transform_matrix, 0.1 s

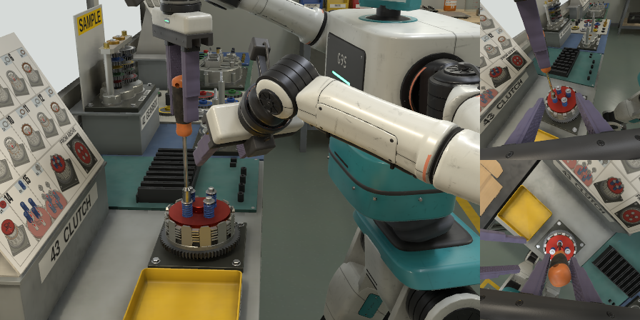R 437 41 269, 0 0 -100, 39 -92 0, 40. L 384 131 223, 22 -77 -60, -96 -28 0, 65. Base. Camera 484 970 549, -14 -92 -37, -99 15 0
right matrix: 0.922 0.388 0.002 0.437 0.388 -0.922 0.000 0.041 0.002 0.001 -1.000 0.269; gripper: 0.040
left matrix: 0.170 -0.960 0.221 0.384 -0.580 -0.279 -0.765 0.131 0.797 0.002 -0.605 0.223; gripper: 0.065
base: 0.000 0.000 0.000

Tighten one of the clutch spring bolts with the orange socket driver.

right matrix: 0.922 0.388 0.002 0.436 0.388 -0.922 0.000 0.041 0.002 0.001 -1.000 0.269; gripper: 0.000
